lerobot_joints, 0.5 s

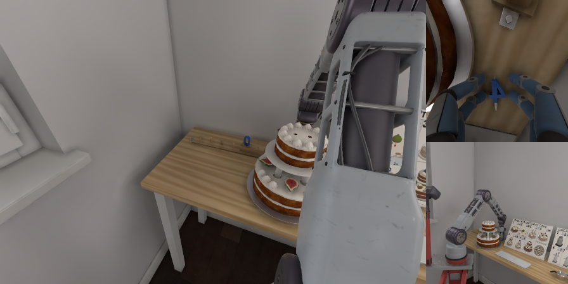R joints 46 38 98 0 44 -18, 720 -418 14, 0 0 -100, 88 -47 0, 39, tips 18 -27 146, 18 28 146, -18 28 146, -18 -28 146. Torso joints 297. Base. Head -26 34. Camera 323 152 507, 74 -36 -57, -43 -90 0
{"j1.pos": 45.9, "j2.pos": 37.9, "j3.pos": 97.9, "j4.pos": 0.0, "j5.pos": 44.1, "j6.pos": -18.0, "grip.pos": 31, "thumb_x.pos": 18.5, "thumb_y.pos": -27.2, "thumb_z.pos": 146.3, "index_x.pos": 18.4, "index_y.pos": 28.0, "index_z.pos": 146.2, "middle_x.pos": -18.4, "middle_y.pos": 27.9, "middle_z.pos": 146.2, "ring_x.pos": -18.4, "ring_y.pos": -28.4, "ring_z.pos": 146.2, "t1.pos": 296.7, "forward.pos": 0.0, "left.pos": 0.0, "turn_left.pos": 0.0, "pan.pos": -25.7, "tilt.pos": 34.5}

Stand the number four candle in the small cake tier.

{"j1.pos": 45.9, "j2.pos": 38.0, "j3.pos": 98.0, "j4.pos": 0.1, "j5.pos": 43.9, "j6.pos": -18.0, "grip.pos": 18, "thumb_x.pos": 18.5, "thumb_y.pos": -19.1, "thumb_z.pos": 146.3, "index_x.pos": 18.4, "index_y.pos": 19.4, "index_z.pos": 146.3, "middle_x.pos": -18.4, "middle_y.pos": 19.2, "middle_z.pos": 146.3, "ring_x.pos": -18.4, "ring_y.pos": -20.5, "ring_z.pos": 146.3, "t1.pos": 296.7, "forward.pos": 0.0, "left.pos": 0.0, "turn_left.pos": 0.0, "pan.pos": -25.8, "tilt.pos": 34.5}
